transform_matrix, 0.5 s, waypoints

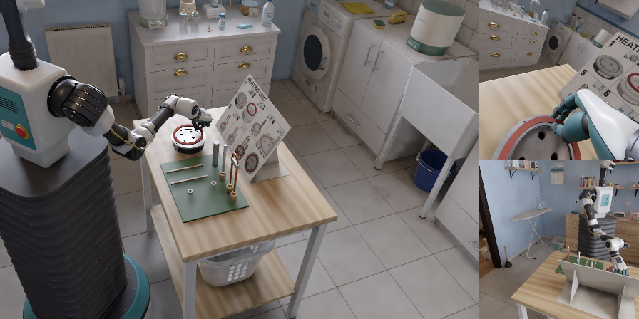R 626 -207 68, 11 16 -98, 96 -27 6, 4, tips 15 37 124, 25 55 126, 5 57 125, -10 43 56, -22 41 51. Base. Camera -731 -965 1233, 70 28 -65, 44 -89 9
matrix: 0.254 0.961 0.108 0.626 0.950 -0.269 0.160 -0.207 0.182 0.061 -0.981 0.068; gripper: 0.004; thumb: 0.015 0.037 0.124; index: 0.025 0.055 0.126; middle: 0.005 0.057 0.125; ring: -0.010 0.043 0.056; little: -0.022 0.041 0.051
base: 0.000 0.000 0.000

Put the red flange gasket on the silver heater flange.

matrix: 0.255 0.961 0.107 0.628 0.950 -0.270 0.160 -0.207 0.183 0.061 -0.981 0.060; gripper: 0.000; thumb: 0.018 0.055 0.117; index: 0.022 0.045 0.122; middle: 0.005 0.049 0.121; little: -0.021 0.041 0.052
base: 0.000 0.000 0.001
